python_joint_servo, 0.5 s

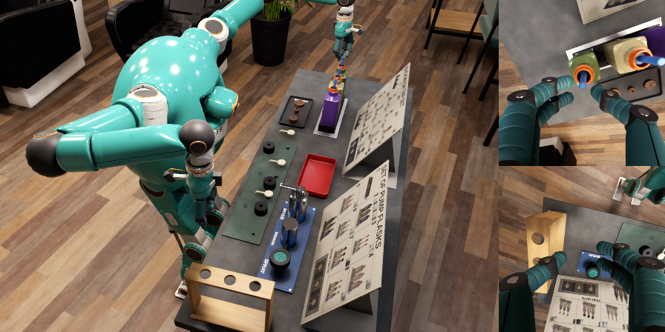R joints 99 121 -78 126 -67 94 102, 269 -434 1092, 0 0 -100, -26 97 0, 36, tips 0 -27 145, 12 26 147, -12 26 147. L joints 79 94 -68 80 -80 87 -107, 456 545 1039, 8 4 -100, -38 -92 -7, 20, tips 0 20 145, 12 -18 147, -12 -18 146. Torso joints 483. Base. Camera 572 -1027 1866, -22 69 -69, 95 31 0
right.servo_j([1.728, 2.110, -1.362, 2.191, -1.172, 1.636, 1.774])
right.gripper.move(0.036)
right.move_thumb(0.000, -0.027, 0.145)
right.move_index(0.012, 0.026, 0.147)
right.move_middle(-0.012, 0.026, 0.147)
left.servo_j([1.381, 1.645, -1.195, 1.405, -1.402, 1.511, -1.863])
left.gripper.move(0.020)
left.move_thumb(0.000, 0.020, 0.145)
left.move_index(0.012, -0.018, 0.147)
left.move_middle(-0.012, -0.018, 0.146)
torso.move(0.483)
base.move(0.000, 0.000, 0.000)

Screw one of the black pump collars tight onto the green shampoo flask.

right.move_index(0.012, 0.026, 0.146)
left.servo_j([1.417, 1.696, -1.157, 1.600, -1.389, 1.567, -1.625])
left.gripper.move(0.054)
left.move_thumb(0.000, 0.037, 0.145)
left.move_index(0.012, -0.035, 0.147)
left.move_middle(-0.012, -0.035, 0.146)
